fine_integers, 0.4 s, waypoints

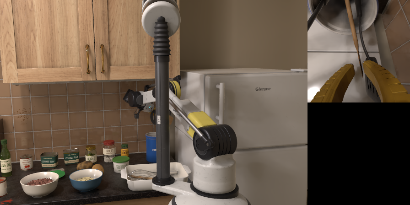R 591 565 251, 69 -46 -56, 49 87 -10, 21. Camera -989 -427 625, 82 55 -15, 56 -83 -2
59130,56485,25067,5020,21362,-4008,2104

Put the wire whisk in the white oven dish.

59411,56345,25094,5014,21357,-3998,2025
